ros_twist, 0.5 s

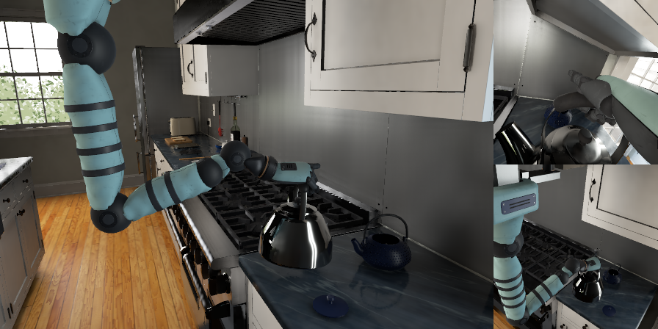R 510 -81 226, 53 10 -84, 78 -44 44, 0, tips 64 96 80, 21 41 76, 5 37 62, -11 40 62, -28 44 68. Base. Camera 43 -845 516, 34 91 -23, 93 -36 -2

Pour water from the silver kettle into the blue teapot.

twist: {linear: {x: 0.093, y: -0.197, z: -0.011}, angular: {x: 0.00, y: -0.01, z: 0.04}}
gripper: {position: 0.000}
thumb: {thumb_x: 0.000, thumb_y: 0.000, thumb_z: 0.000}
index: {index_x: 0.000, index_y: -0.002, index_z: -0.001}
middle: {middle_x: 0.000, middle_y: 0.000, middle_z: -0.003}
ring: {ring_x: 0.000, ring_y: 0.000, ring_z: 0.000}
little: {little_x: 0.000, little_y: 0.000, little_z: 0.000}
cmd_vel: {linear: {x: 0.000, y: 0.000}, angular: {z: 0.000}}
